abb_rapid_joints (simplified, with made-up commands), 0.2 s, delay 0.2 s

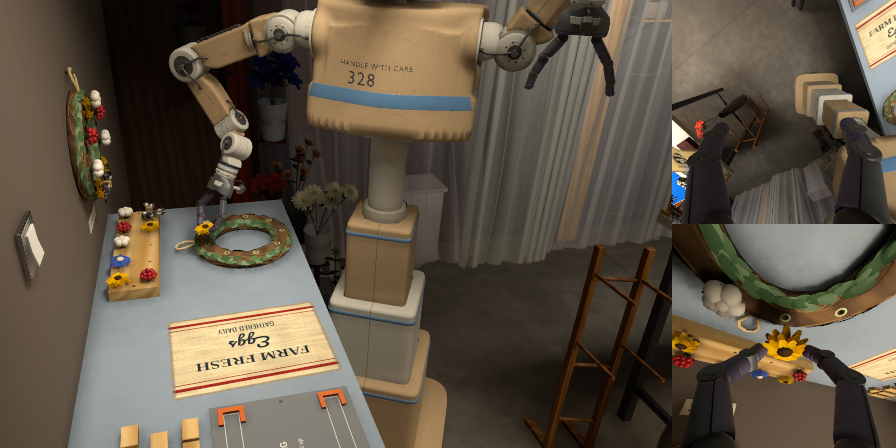R joints -2 76 -91 115 44 -47 0, 157 -477 946, 43 -25 -87, 51 86 0, 40, tips 0 -28 146, 0 29 146. L joints -2 146 25 110 -79 58 -139, 273 384 1442, 0 0 -100, 0 -100 0, 126, tips 0 75 146, 0 -74 147. Torso joints 748. Base. Camera 1487 226 1719, -86 -21 -46, -25 97 3
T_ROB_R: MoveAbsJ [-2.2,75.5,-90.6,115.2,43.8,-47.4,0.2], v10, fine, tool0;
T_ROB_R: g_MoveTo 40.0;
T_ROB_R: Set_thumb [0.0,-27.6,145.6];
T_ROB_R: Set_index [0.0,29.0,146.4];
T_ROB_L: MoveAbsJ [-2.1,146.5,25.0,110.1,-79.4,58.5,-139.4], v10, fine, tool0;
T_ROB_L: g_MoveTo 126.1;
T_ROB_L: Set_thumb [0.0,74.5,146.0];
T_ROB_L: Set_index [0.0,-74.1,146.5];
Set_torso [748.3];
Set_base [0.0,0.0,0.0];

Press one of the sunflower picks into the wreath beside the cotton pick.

T_ROB_R: MoveAbsJ [-2.3,74.9,-90.6,114.8,44.2,-47.3,-0.2], v20, fine, tool0;
T_ROB_R: g_MoveTo 25.0;
T_ROB_R: Set_thumb [0.0,3.8,131.9];
T_ROB_R: Set_index [0.0,-16.0,123.6];
